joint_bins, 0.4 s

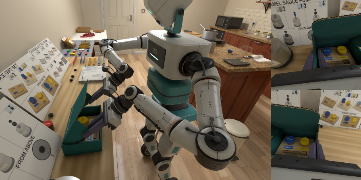R joints 84 11 -100 114 -146 101 111, 496 -12 973, 75 -10 -65, -14 -99 -2, 2. L joints 61 60 -75 132 -153 72 72, 521 206 973, 76 -7 -65, -8 -100 2, 18. Torso joints 393. Base. Camera 470 652 1450, -28 -80 -54, -95 30 4

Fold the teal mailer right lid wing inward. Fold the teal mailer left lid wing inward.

128 128 128 128 128 128 128 1 137 155 134 136 172 112 88 36 128 128 128 128
